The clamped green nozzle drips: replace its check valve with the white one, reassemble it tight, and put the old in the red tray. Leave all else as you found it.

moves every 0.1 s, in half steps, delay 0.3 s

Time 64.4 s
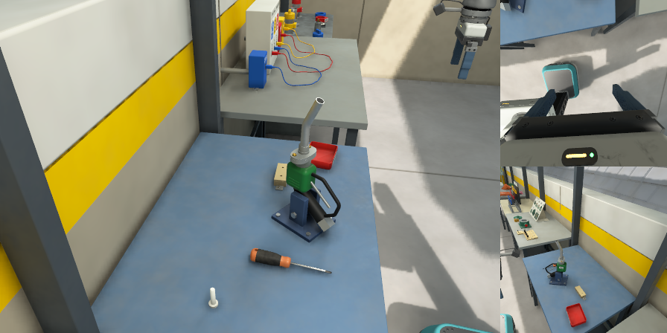C533 R643594509500600500526500597110e679504430

hold
B503500500
B510500500
B521500500
B530500500
B538500501
B544500501
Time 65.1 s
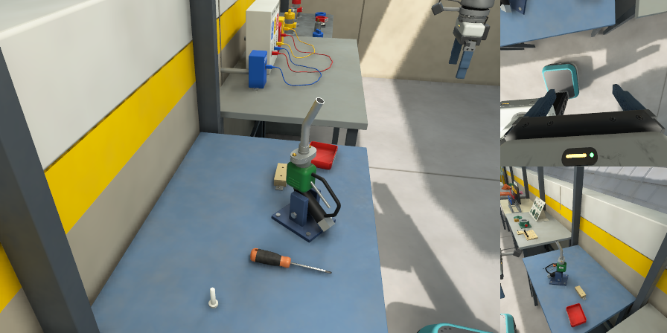C533 R639594510500600500526500597110e675504431

B548500501
B549500501
B547500501
B542500502
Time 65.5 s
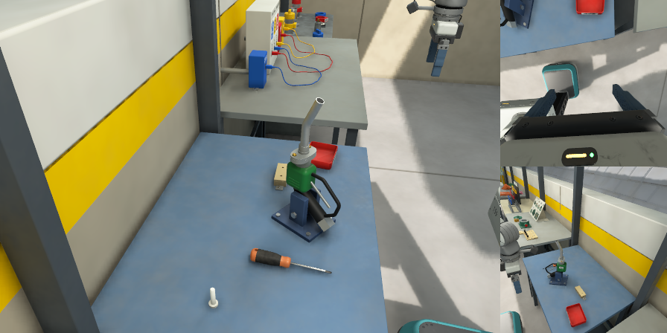C533 R622594515500600500526500597110e658504436

B535500502
B526500502
B516500502
hold
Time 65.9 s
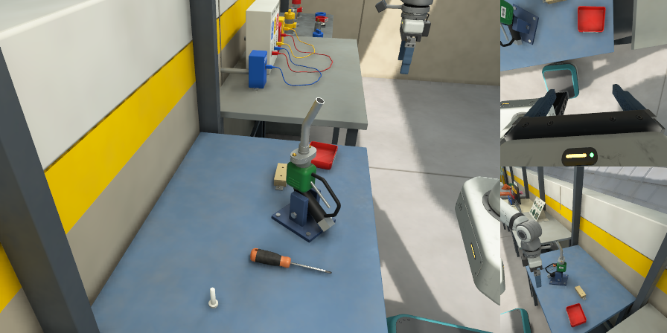C533 R605594520500600499526500597110e641504440

hold
hold
hold
R474510496500500498500 B500500500
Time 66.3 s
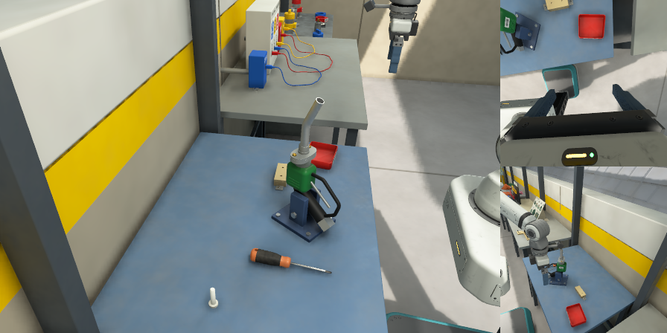C533 R601594521500600500526500597110e637504441

R451522491499500494494
R423536486498500491500
R407544485498500491490
R397546482498500491500
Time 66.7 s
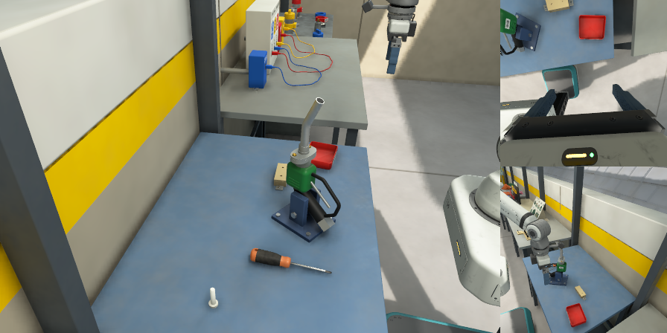C533 R596596520502600500526500597110e635504443

R395546482496500489496
R395546482496500489500
R397546482496498491496
R398546480498498491500
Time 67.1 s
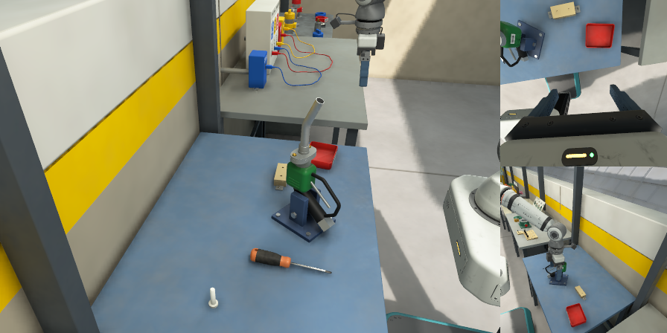C533 R576605517510599498526500597096e623509451

R398548480498500491495
R398548478498500491500
R399548474496500491496
R403548465496500489500
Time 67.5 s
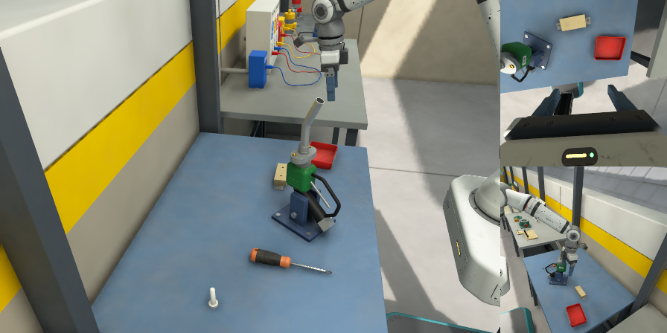C533 R555615513517598496525500597087e606517458

R407550458496500489495
R414552447496500489500
R419552440496500489495
R426552429498500489500
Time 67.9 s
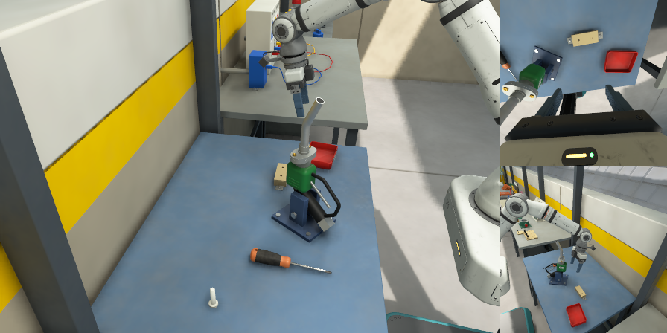C533 R534625506526596493525500597078e589530462

R434552421498498489496
R444550413496498489500
R451548409496500491496
R461548403496500491500
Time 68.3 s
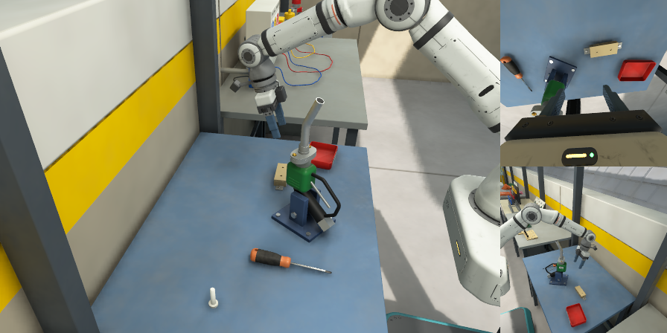C533 R518636492534594492525499597069e574542458

R466546398496500489496
R471546397496500489500
R470546399496500491496
R473544397496500491500
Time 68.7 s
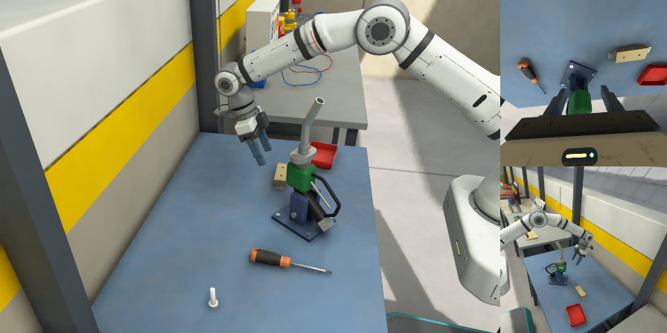C533 R510646472541591490524500597061e564552451

R473544397498500489496
R473546397498500489500
R473546397496500491496
R476548402496500491500
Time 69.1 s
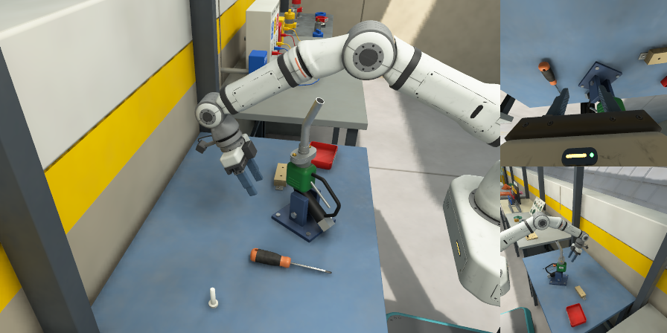C533 R503656451548587488524500597053e556562441

R482552410498500491500
R495558431497500493500
R508560455
R516552477498500500500
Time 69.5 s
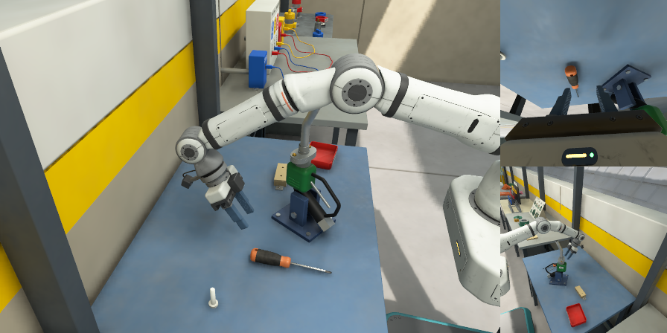C533 R498666430554583487524499597049e550576431

R515542489
R509524496
hold
R502498500500500500500
